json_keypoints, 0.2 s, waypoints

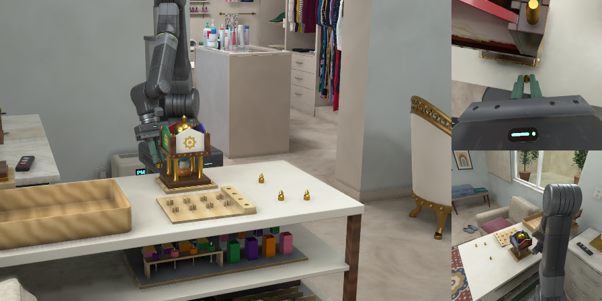R 360 -210 61, 37 6 -93, 16 -99 0, 12. Base. Camera 2105 -822 564, -87 43 -25, 44 90 0
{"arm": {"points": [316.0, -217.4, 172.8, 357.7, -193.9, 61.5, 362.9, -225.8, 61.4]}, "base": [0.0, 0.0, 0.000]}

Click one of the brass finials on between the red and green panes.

{"arm": {"points": [317.9, -214.3, 230.4, 361.4, -199.0, 119.2, 363.6, -219.1, 119.1]}, "base": [-0.1, 0.0, 0.000]}
